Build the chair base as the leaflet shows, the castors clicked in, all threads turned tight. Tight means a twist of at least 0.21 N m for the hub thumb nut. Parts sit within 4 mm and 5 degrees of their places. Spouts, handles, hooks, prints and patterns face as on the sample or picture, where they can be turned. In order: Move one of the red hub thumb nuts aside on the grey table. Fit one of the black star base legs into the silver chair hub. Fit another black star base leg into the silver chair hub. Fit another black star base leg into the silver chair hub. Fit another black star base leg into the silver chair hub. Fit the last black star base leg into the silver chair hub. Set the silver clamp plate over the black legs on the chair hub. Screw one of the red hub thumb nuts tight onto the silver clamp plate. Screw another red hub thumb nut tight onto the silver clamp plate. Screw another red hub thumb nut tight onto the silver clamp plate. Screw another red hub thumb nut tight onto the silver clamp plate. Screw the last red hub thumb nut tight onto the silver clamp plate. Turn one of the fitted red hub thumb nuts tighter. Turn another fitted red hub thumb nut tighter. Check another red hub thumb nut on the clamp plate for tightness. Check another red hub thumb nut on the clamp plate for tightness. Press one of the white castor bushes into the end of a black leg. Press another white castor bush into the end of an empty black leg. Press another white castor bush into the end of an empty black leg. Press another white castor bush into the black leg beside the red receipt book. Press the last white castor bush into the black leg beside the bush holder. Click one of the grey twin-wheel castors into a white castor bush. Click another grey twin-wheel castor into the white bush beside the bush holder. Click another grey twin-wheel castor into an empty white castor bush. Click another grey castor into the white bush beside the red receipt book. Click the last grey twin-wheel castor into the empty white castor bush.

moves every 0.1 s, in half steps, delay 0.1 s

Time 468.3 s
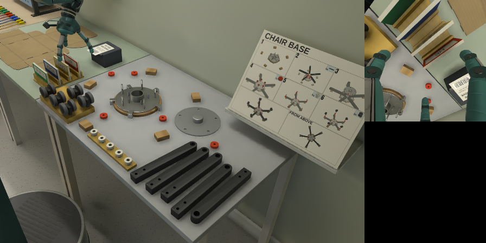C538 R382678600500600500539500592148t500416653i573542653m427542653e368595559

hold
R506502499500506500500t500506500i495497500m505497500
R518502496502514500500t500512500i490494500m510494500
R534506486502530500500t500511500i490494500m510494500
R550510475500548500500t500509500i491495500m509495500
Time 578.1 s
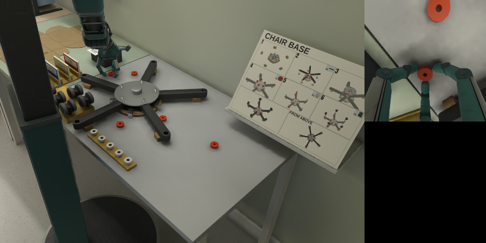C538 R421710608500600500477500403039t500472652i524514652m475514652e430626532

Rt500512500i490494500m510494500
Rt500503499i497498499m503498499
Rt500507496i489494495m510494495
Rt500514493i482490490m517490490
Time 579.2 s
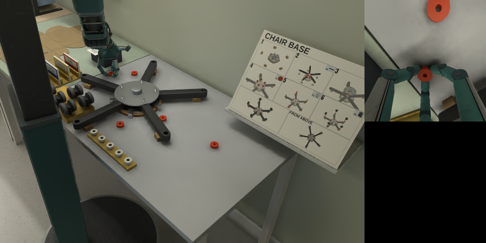C538 R422710608500600500477500403025t500480652i518510652m482510651e430626532

R500474500
R502454500
R502436498
R505418493500502500500
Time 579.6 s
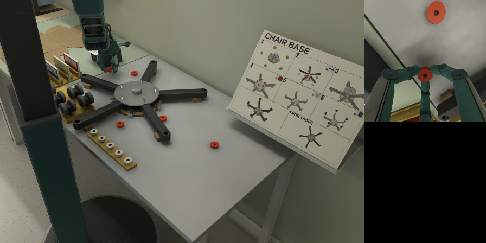C538 R422703608500600500477500403025t500480652i518510652m482510651e430628529

R508408482500504500500
R520418452500508500500
R534440425500512500500
R544468404498514500500
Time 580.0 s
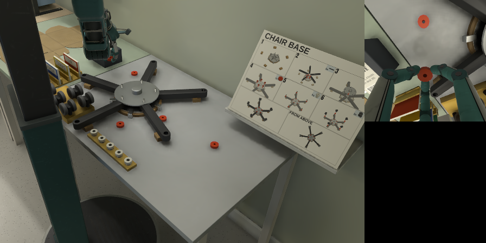C538 R425685601500600501473501404025t500480652i518510652m482510651e432633521

R549488397498518500500
R550500393498520498500
R548502395500520498500i482488490m517489491
R545504400500520498500i482488490m517489491
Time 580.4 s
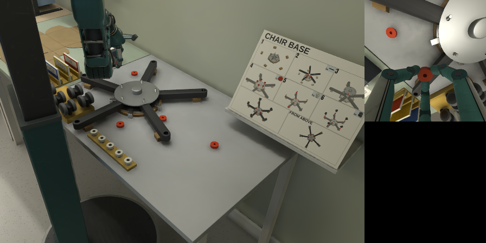C538 R435682580500600501461501408025t500480652i518510652m482510651e437641503

R541504409498520500500i483488490m517489491
R529512436498516500500i483488490m517489491
R517522465i483488490m517489491
R508518488498504498500i483488490m517489491
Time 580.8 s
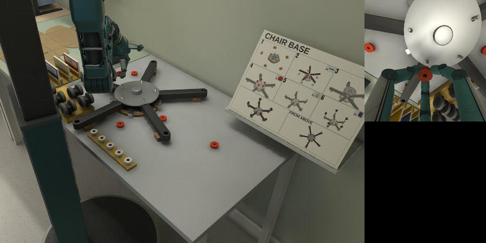C538 R442684563500600501450501413025t500480652i518510652m482511651e440644485

Ri483488490m517489491
Ri483488490m517488491
Ri483488490m517488491
Ri483488490m517488491
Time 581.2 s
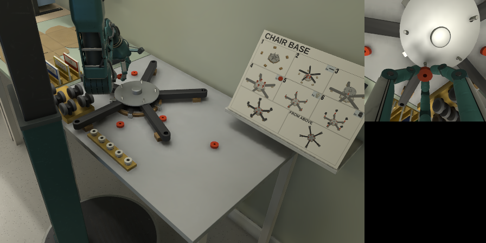C538 R442686562500600500449500414025t500480652i518510652m482511652e440644483

Ri483488490m517488491
Ri483488489m516488490
Ri483488490m516488490
R500502500i483488490m516488490
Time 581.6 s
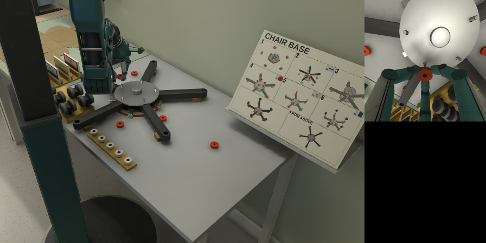C538 R442686562500600500449500414025t500480652i518510652m482510652e440644484

R502510500500500502500i483488490m516488491
R502520500i483488490m516488491
R502528500500500502500i483488490m516488491
R500532500i483487490m516488490
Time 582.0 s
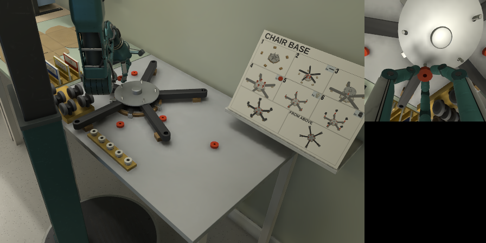C538 R443689562500600500449500414025t500480652i518510652m482510652e440644483

R500528500i483487490m516488490
R500520500i484487490m516488490
R500518500i484487490m516488491
R500516500i484487490m516488491
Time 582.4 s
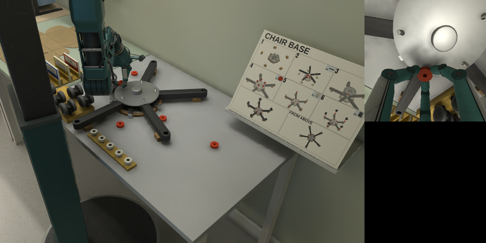C538 R443694562499600500449500414025t500479652i518510652m482510652e440644482

R500510500i484487490m516488491
Ri484487490m516487490
Ri484487490m516487490
Ri484487490m516487490
Rt500512495i488490493m512490493
Rt500504498i496496498m504497498
Rt500499500i501500500m499500500
Rt500499500
Rt500498500i501501500m499501500
R500500500t500498500i501501500m499501500
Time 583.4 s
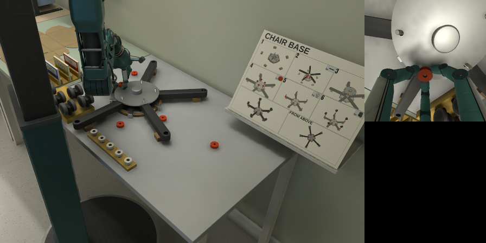C538 R443696562499600500449500414028t500478652i519511652m480511652e440644482

hold
hold
R501500506500498500500
R512496528500484500500t500499500i501501500m499500500
R516494546500472498500
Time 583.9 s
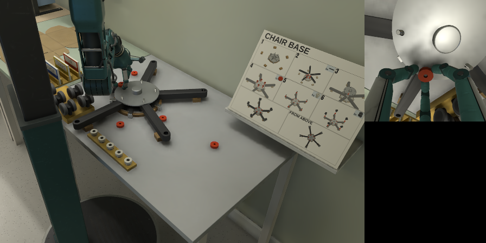C538 R443696563499600500451499413032t500476652i521512652m479512652e440644482

R499494521502478498500
R469498482
R452502460500496500500
R448500460500494502500
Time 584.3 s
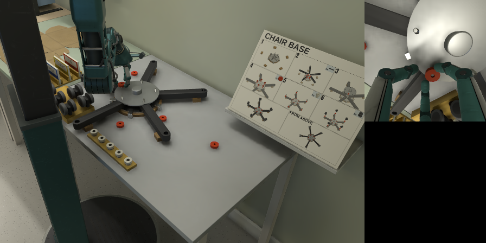C538 R442695565501600500463500407038t500475652i528516654m478513652e440644484

R488500472i493496498
R532502480
R559502479i499499500
R561504472
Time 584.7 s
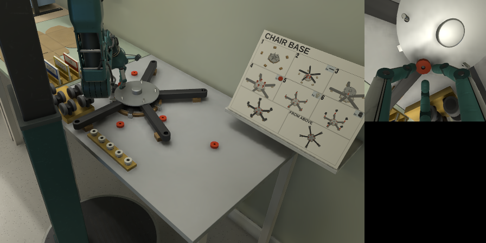C538 R441695561500600501465501406037t500470654i521512652m478513652e441644478

R534502496t500506498i501500500
R502500534t500504499
R487500562t500501500
R489500570t500499500
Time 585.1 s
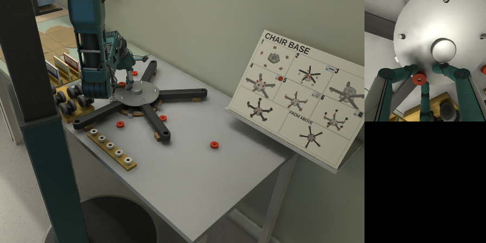C538 R446695561499600500465500406037t500475652i522513652m473516654e440644478

R484502530m507496498
R469500480
R453498455m501500500
R447500455
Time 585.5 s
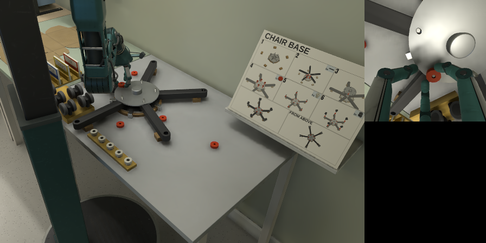C538 R442695565501600500465500406038t500474652i527516653m479512652e440644484

R485500471i493496499
R533502482
R560504483t500502500i499500500
R562504474
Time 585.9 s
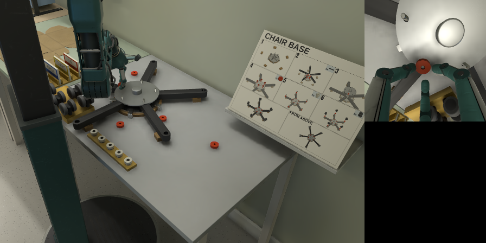C538 R441695560500600501465501406037t500469653i521512652m479512652e441644478

R534500496t500507499
R502498534
R487500562t500501500
R489500570t500499500
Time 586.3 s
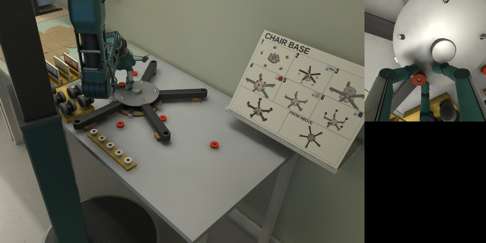C538 R446695561500600500465500406037t500476652i522513652m473516654e440644479

R482502531m507496498
R467500483t500499500
R453498455m501500500
R449498454
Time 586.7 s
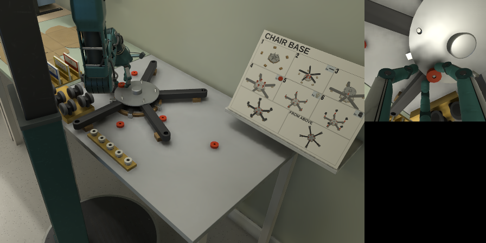C538 R442696566501600500465500406038t500475652i528516654m479512652e440644484

R485498471i493496498
R531502483
R559504481i499500500
R564506473
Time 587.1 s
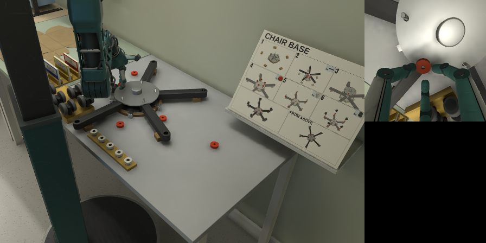C538 R440695561500600501465501406037t500470654i521512652m478513652e441644478

R534502496t500506498
R502498534t500504499
R487498562t500501500
R489498570t500499500
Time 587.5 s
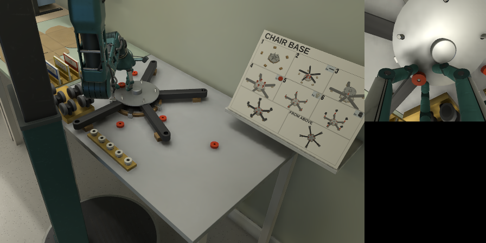C538 R446695561500600500465500406038t500475652i522513652m473516654e440644478

R482502531m507496498
R469502482
R453498455m501499499
R447500455
